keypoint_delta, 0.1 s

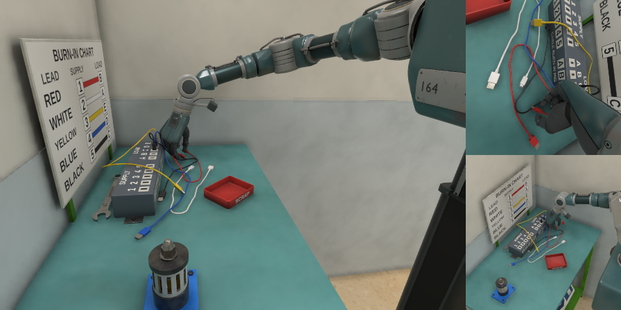R -162 343 829, 5 90 43, -51 39 -77, 10, tips 15 29 124, 15 64 125, 6 44 74, -10 40 66, -21 39 59. Base. Camera 1194, 2 39 92, 100 -4 0

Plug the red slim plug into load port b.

R500500500502498503497501496t500500500i499500500m500500499r500501499l500500500
